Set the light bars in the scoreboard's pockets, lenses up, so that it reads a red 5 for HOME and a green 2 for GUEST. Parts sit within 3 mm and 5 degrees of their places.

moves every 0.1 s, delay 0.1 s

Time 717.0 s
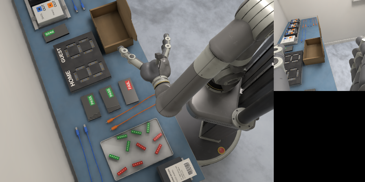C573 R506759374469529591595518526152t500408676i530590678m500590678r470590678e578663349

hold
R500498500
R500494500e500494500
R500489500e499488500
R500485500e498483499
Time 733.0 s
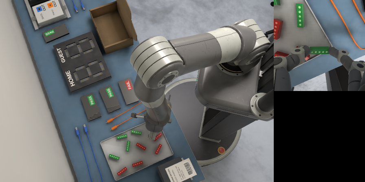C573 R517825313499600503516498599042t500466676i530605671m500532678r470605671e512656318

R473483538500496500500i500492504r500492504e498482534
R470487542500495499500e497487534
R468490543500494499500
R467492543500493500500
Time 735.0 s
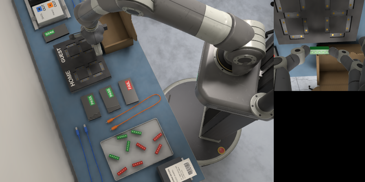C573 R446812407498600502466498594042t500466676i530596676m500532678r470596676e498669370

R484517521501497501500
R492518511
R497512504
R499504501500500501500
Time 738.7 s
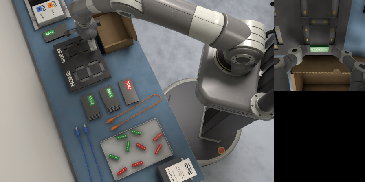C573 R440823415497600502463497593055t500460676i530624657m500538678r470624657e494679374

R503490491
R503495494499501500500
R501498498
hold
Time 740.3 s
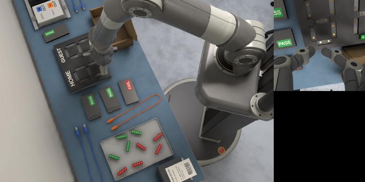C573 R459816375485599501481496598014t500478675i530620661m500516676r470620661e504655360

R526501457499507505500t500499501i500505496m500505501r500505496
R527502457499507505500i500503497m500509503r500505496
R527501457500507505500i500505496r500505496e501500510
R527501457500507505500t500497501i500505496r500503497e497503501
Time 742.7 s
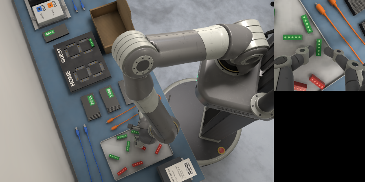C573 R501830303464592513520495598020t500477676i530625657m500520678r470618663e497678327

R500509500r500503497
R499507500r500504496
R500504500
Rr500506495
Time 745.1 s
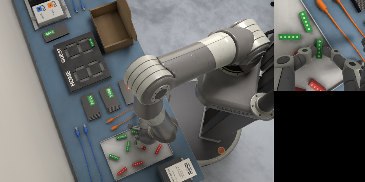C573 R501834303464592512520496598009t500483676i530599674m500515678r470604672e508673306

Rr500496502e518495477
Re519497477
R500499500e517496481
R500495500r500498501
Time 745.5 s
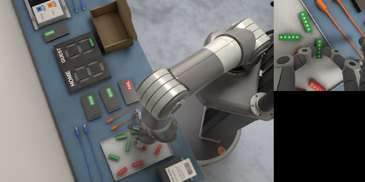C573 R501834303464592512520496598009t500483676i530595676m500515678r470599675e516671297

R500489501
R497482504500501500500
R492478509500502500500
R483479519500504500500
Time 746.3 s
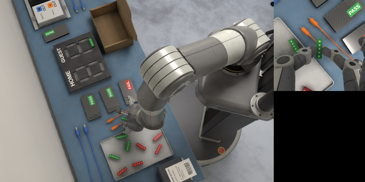C573 R485820320466592517534496594009t500483676i530595676m500515678r470598675e515658311

R463495540501511500500
R463496540500511500500
R463496540500512500500
R463496541500513500500
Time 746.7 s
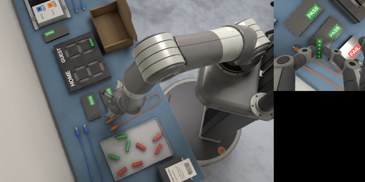C573 R469819338470593523550495587009t500483676i530595676m500515678r470598675e511658317

R465497539501513500500
R467497536501511500500
R467496532500510501500e506533460
R466496534500511501500e499536473
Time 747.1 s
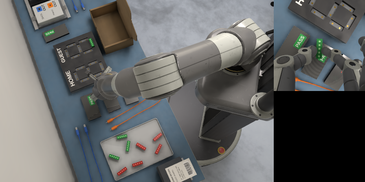C573 R455817352474593527563495577009t500483676i530595676m500515678r470598675e512665308

R464496539501512500500e491537487
R463496541501512500500e486535498
R463497540501512500500e482533508
R463497540500512501500e480531516
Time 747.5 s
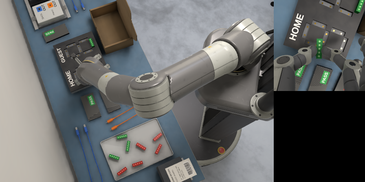C573 R437816371481593533578494563009t500483676i530595676m500515678r470598675e506685302

R463498541500512501500e478529524
R463499541500511501500e478530528
R463500540500510501500e478530533
R466505537500508501500e480529536
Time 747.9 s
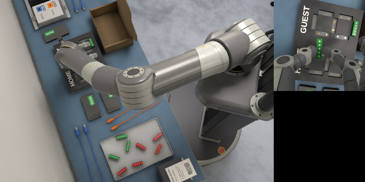C573 R420815389486593535588495548009t500483676i530595676m500515678r470598675e497699315

R470509533501507501500e484528535
R479515523500505501500e489526528
R488518512500503501500
R495513504
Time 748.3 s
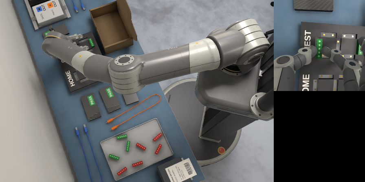C573 R411820400489592537591494541009t500483676i530595676m500515678r470598675e492708326

R499505501
hold
hold
Ri500505497r500503498
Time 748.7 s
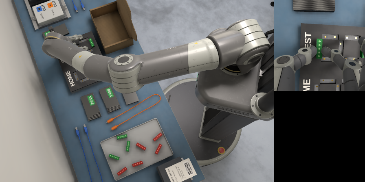C573 R411823400489592537591495540009t500483676i530595676m500515678r470598675e491712328

Ri500506497r500506497
hold
Ri500506497r500506497
Ri500506497r500505497
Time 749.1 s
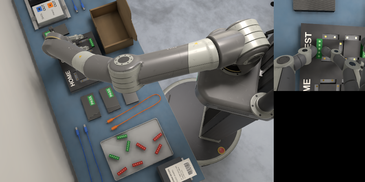C573 R410823400489592537591495540009t500483676i530601673m500515678r470604672e491712328

Ri500506497r500505497
Ri500505497r500505497
Ri500505497r500505496
Ri500505496r500505497
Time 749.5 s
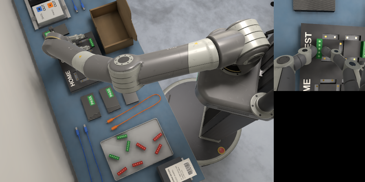C573 R410823400489592537591495540009t500483676i530608669m500515678r470610668e491712328

hold
hold
R501503500i500511492r500507495
R501506500501501500500r500505496
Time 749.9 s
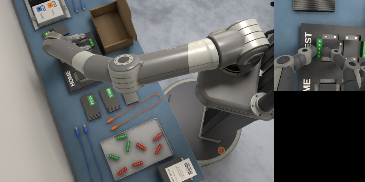C573 R411823400489592537591495540009t500483676i530614665m500515678r470616665e491712328

R500508500502501501500i500509493
R500508499i500507494r500504497
R501507500
R501505500
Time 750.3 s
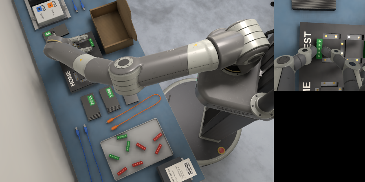C573 R411826400488592539592495540009t500483676i530624657m500515678r470619662e491715327

R501503500
R500501500
hold
hold
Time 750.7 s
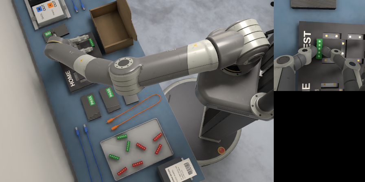C573 R411827400488592539592495540009t500483676i530626656m500515678r470622660e491716327

Rt500506498m500492497r500504497
Rt500502499m500497499r500501499
Rt500499500m500501500r500499501
R500499500t500498500m500502500
Rt500496500m500503500
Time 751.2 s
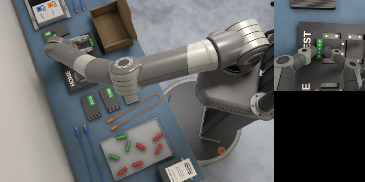C573 R411827400488592539592495540011t500482676i530626656m500516678r470621660e491716327

R500499500t500496500m500503500
R500496500m500503500r500501499
R501491500i500499501r500502498
R503484497m500502500r500503497
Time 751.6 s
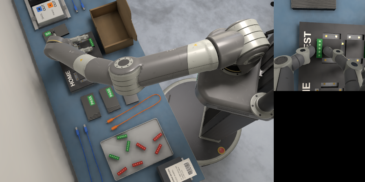C573 R411825400488592539592495540019t500478676i530626656m500520678r470621661e491714327

R507479492500499500500r500504496
R516480480500498500500r500505496
R525485469500496499500
R531491461500495499500
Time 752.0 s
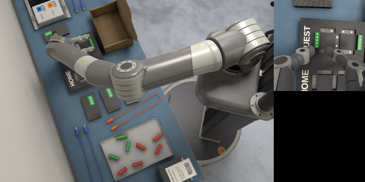C573 R416818394487592538591495542020t500477676i530625657m500521678r470623659e494706320

R534495458500495500500r500501499
R536498458500495499500
R536499458500494499500
R535500458500493499500
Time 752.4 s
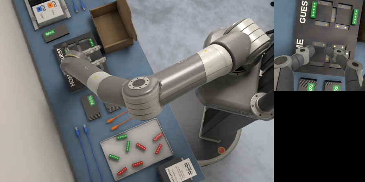C573 R433816373483592536586496551020t500477676i530625657m500521678r470625657e506692299

R535501457500493499500
R535501457500493499500
R535501457500493499500
R535501458500493499500
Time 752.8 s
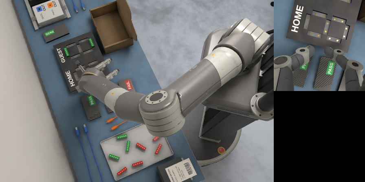C573 R447816356480592535580495559020t500477676i530625657m500521678r470625657e516685290

R536501458500493499500
R536502458499493499500
R535502458499493500500
R535502458500493500500
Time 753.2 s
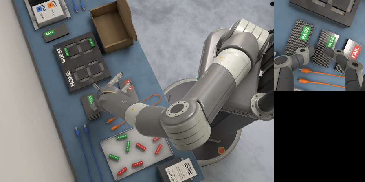C573 R465817335476592531572495569020t500477676i530625657m500521678r470625657e533676280

R535501457500493499500
R535501457500493499500
R535502458500493499500
R535503458500493500500
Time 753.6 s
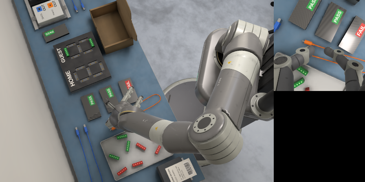C573 R478817318474592529565495576020t500477676i530625657m500521678r470625657e546674273

R535503458500493500500
R535504458500494499500
R534506459500494499500
R530510462499495500500
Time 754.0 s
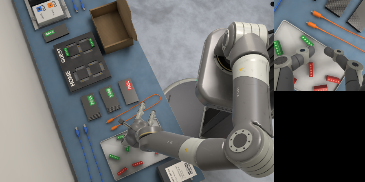C573 R496819297471592526556494583020t500477676i530625657m500521678r470625657e573676264

R526514468499496500500e528510494
R518518478500497499500e511510496
R509518488500498499500
R503512496
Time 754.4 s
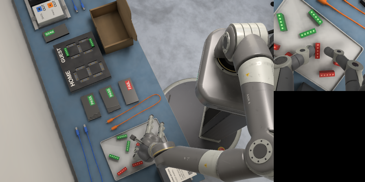C573 R504825287470592525552494585020t500477676i530625657m500521678r470625657e581680262

R501504499
hold
hold
R500504500
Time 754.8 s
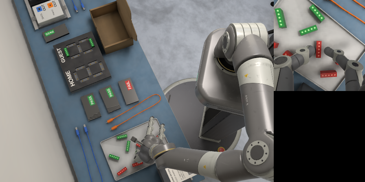C573 R505827286470592524552495585020t500477676i530625657m500521678r470625657e580682262

R500508500500499501500
R500510500
R500511500
R501510501
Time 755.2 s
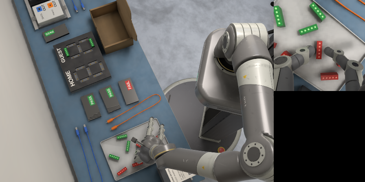C573 R505832286469592524551495586020t500477676i530625657m500521678r470625657e579685261

R500508501
R500504500499500500500
hold
hold
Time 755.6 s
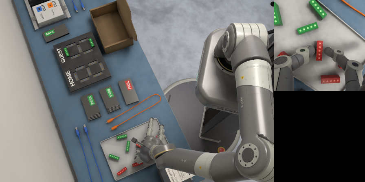C573 R505834286469592523551496586020t500477676i530625657m500521678r470625657e577686261

hold
Rt500505500m500495500
hold
Rt500505500m500495500
Rt500505500m500495500
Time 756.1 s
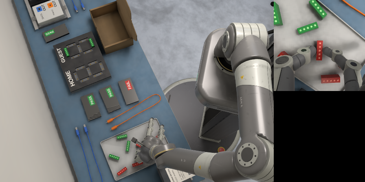C573 R505834286469592523551496586012t500481676i530625657m500517678r470625657e576685261

Rt500501500m500499500
Rt500502499i500498501m500495498r500498501
Rt500505498i500493506m500491496r500495505
Rt500507497i500493506m500488495r500493506
R500498501i500492506r500492506
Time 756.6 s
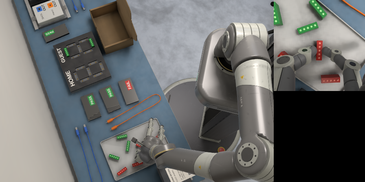C573 R505834286469592523551496586009t500482676i530621660m500515678r470622659e576685261

R500494501t500508497i500492506r500492506
R499488501i500492506r500492506
R498481503500501500500i500492505r500492505
R494478511500502500500i500492505m500489496r500492505
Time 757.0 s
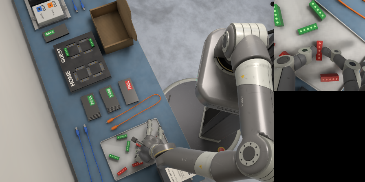C573 R505831287469592523551496586009t500483676i530612667m500515678r470613666e577683261

R488479524500504500500i500492505r500492505
R482483535500505500500i500492505r500492505
R479488541500506499500i500492504r500492504
R478491544501507499500
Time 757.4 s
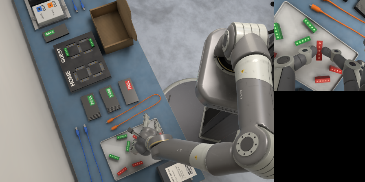C573 R500822296470592525556496583009t500483676i530603673m500515678r470603673e570674265

R477493545501508500500
R478495545500509500500i500497501r500496501
R477496545500509500500
R477496546500508500500
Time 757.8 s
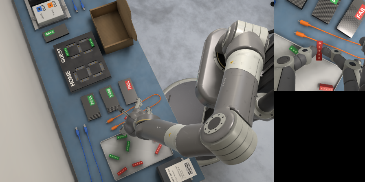C573 R488819318475592529567495574009t500483676i530596676m500515678r470595676e544668277

R477496544500509500500
R477496545500509500500
R477496545501509500500
R477496545501509500500
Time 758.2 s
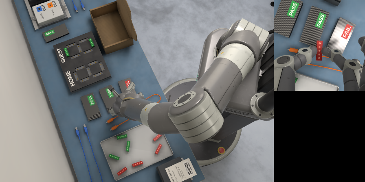C573 R478817338479592532576495565009t500483676i530595676m500515678r470594676e529668287

R478496544500509500500
R478497545500508501500
R477497545500508501500e473506526
R477498545500508500500
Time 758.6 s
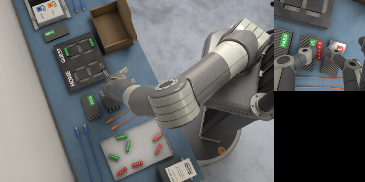C573 R468816358483592535584495554009t500483676i530595676m500515678r470594676e517670297

R476499544500507500500
R478503542500507500500
R481507538500506501500
R486513528501504501500
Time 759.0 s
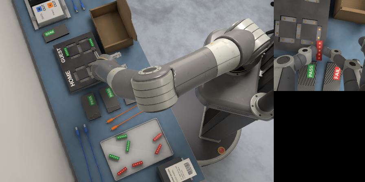C573 R458817378488592536590495544009t500483676i530595676m500515678r470594676e506677306

R492517516501503500500
R497515506
R499507502
hold
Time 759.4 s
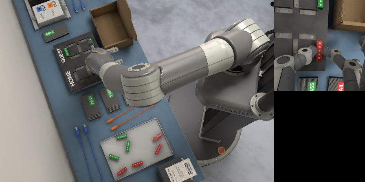C573 R455823384489592537591494541009t500483676i530595676m500515678r470594676e503684309

hold
hold
hold
R500502499
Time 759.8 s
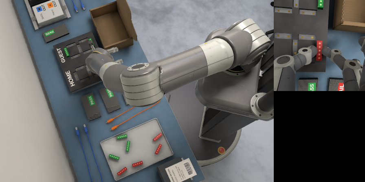C573 R455823384489592537591494541009t500483676i530595676m500515678r470594676e503684309

R500505499
R500507499501500501500
R500507499
R501506499
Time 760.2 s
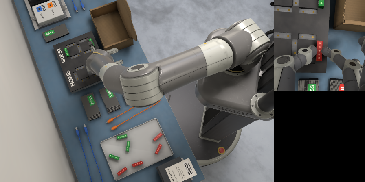C573 R454825384488592538591495541009t500483676i530595676m500515678r470594676e502686309

R501505500
hold
hold
hold
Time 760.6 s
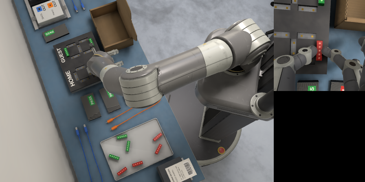C573 R455827383488592538591495541009t500483676i530595676m500515678r470594676e502687309

Rt500506498m500492497
Rt500502499m500497499
Rt500499500m500501500
Rt500498500m500502500
Rt500496500m500503500
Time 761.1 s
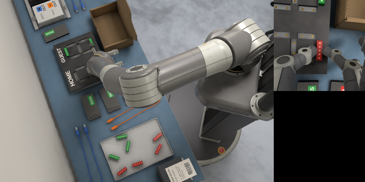C573 R455827383488592538591495541011t500482676i530595676m500517678r470594676e502687309

R500499500t500496500m500503500
R500496500i500510495m500503500r500510495
R500492500t500498500i500517491r500516492
R501485497500499500500i500517490r500522488
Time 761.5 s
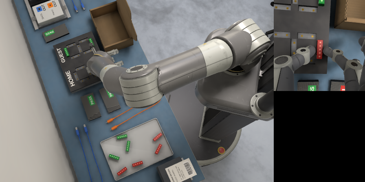C573 R455826383488592538591495541018t500478676i530600674m500520678r470599674e502685308

R502479492500497500500t500499500i500516489m500501500r500516490
R505479478500493500500i500513490r500513490
R508484465499488499500i500510493r500505495
R510490456499485499500i500506495r500507493
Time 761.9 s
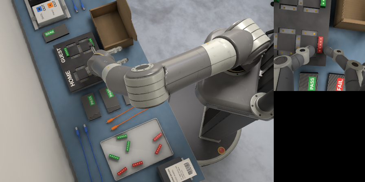C573 R456817376485592537587495548020t500477676i530620661m500521678r470617664e508675305

R511494453500483499500r500507494
R511497453500482499500i500501499r500507494
R510499454499482499500i500501499
R509500457499482499500r500504496
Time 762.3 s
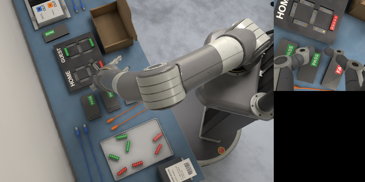C573 R461815355477592531571494570020t500477676i530624657m500521678r470622660e515665303

R509500459499482499500
R509500460499483499500r500503497
R508500460499483500500r500504496
R508501461499482499500r500503497
